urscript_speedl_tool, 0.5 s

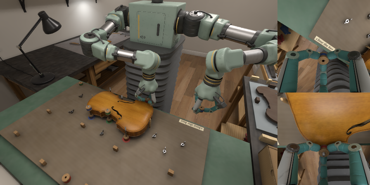R 46 495 550, 0 100 0, -49 0 87, 21, tips 0 -19 132, 16 9 131, -16 9 132. L 274 441 429, 0 100 0, -80 0 -60, 20, tips 0 18 131, 16 -10 131, -15 -10 132. Base. Camera 1392, 0 62 78, 100 0 0

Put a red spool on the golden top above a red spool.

speedl(in_tool([0.004, 0.006, -0.042, 0.00, 0.00, 0.05]), a=5) # right
rq_move(191) # right
set_thumb([0.000, -0.021, 0.004]) # right
set_index([0.018, 0.011, 0.002]) # right
set_middle([-0.017, 0.010, 0.002]) # right
speedl(in_tool([-0.034, 0.017, -0.001, 0.00, 0.00, 0.03]), a=5) # left
rq_move(245) # left
set_thumb([0.000, 0.000, 0.000]) # left
set_index([0.000, 0.000, 0.000]) # left
set_middle([0.000, 0.000, 0.000]) # left
set_base([0.000, 0.000, 0.000])
